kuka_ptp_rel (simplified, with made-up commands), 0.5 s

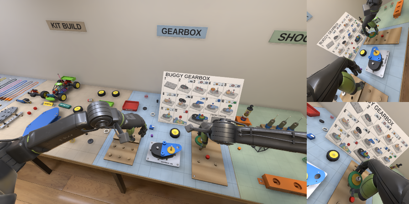R joints 88 38 -112 109 41 -63 90, 502 -130 83, -1 0 -100, 100 0 -1, 50, tips 15 14 124, 24 80 126, 6 79 125, -10 42 56, -22 41 51. L joints 41 53 -46 127 -126 71 -159, 421 154 143, 2 0 -100, -79 62 -1, 24, tips 15 -27 125, 24 -66 125, 6 -66 125, -10 -40 66, -22 -39 60. Torso joints 446. Base. Camera 106 18 624, 74 16 -65, 21 -98 0

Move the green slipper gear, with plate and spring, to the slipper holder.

R: PTP_REL {A1 -3.59, A2 2.13, A3 -1.04, A4 -4.79, A5 -3.13, A6 5.79, A7 -2.15}
R: GRIP(35.2)
L: PTP_REL {A1 -0.05, A2 0.01, A3 -0.02, A4 0.01, A5 -0.06, A6 -0.04, A7 0.01}
L: GRIP(24.1)
